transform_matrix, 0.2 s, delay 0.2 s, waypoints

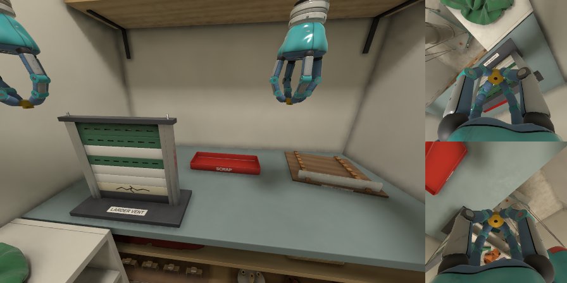R 455 -257 344, 1 0 -100, -96 29 -1, 21, tips 0 -17 122, 16 0 122, 0 18 123, -18 0 123. L 509 268 345, 1 1 -100, 24 97 1, 21, tips 0 17 123, 18 0 123, 0 -18 123, -16 0 123. Base. Head -12 21. Camera 168 -19 364, 91 -19 -36, -20 -98 0
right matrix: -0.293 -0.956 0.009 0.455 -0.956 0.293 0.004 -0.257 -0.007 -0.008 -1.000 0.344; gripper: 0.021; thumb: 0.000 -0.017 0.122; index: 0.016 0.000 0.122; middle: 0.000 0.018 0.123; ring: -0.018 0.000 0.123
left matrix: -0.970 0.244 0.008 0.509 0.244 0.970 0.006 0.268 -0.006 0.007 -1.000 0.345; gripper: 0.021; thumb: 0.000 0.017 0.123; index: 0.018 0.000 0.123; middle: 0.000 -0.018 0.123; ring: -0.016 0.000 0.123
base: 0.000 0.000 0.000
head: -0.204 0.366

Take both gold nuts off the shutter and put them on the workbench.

right matrix: -0.532 -0.846 0.011 0.434 -0.846 0.533 0.004 -0.330 -0.009 -0.007 -1.000 0.321; gripper: 0.006; thumb: 0.000 -0.009 0.118; index: 0.004 -0.001 0.116; middle: 0.000 0.005 0.116; ring: -0.004 -0.001 0.116
left matrix: -0.864 0.503 0.001 0.483 0.503 0.864 0.006 0.264 0.003 0.006 -1.000 0.327; gripper: 0.006; thumb: 0.000 0.008 0.118; index: 0.003 0.000 0.116; middle: -0.002 -0.004 0.116; ring: -0.002 0.000 0.116
base: 0.000 0.000 -0.001
head: -0.208 0.366
